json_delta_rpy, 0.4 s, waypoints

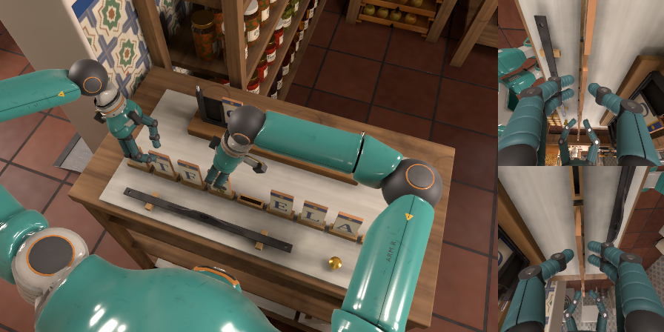R 418 113 137, 0 34 -94, -100 0 0, 20, tips 0 -19 145, 12 18 147, -12 18 147. L 414 285 144, 0 -34 -94, 100 0 0, 20, tips 0 20 145, 12 -18 147, -12 -18 147. Base. Camera 27 -136 941, 46 20 -86, 36 -93 -2

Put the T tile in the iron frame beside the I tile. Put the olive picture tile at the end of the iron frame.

{"right": {"position": {"x": 0.2, "y": 0.4, "z": -21.9}, "rotation": {"roll": 0.0, "pitch": -0.2, "yaw": 0.0}, "grip": 0.06, "thumb": {"thumb_x": 0.0, "thumb_y": 5.1, "thumb_z": 0.0}, "index": {"index_x": 0.0, "index_y": -7.4, "index_z": 0.0}, "middle": {"middle_x": 0.0, "middle_y": -6.3, "middle_z": 0.0}}, "left": {"position": {"x": -1.1, "y": -0.5, "z": -22.8}, "grip": 0.05, "thumb": {"thumb_x": 0.0, "thumb_y": -6.2, "thumb_z": 0.0}, "index": {"index_x": 0.0, "index_y": 8.5, "index_z": 0.0}, "middle": {"middle_x": 0.0, "middle_y": 7.4, "middle_z": 0.0}}, "base": {"forward": -0.1, "left": -0.1, "turn_left": 0.0}}
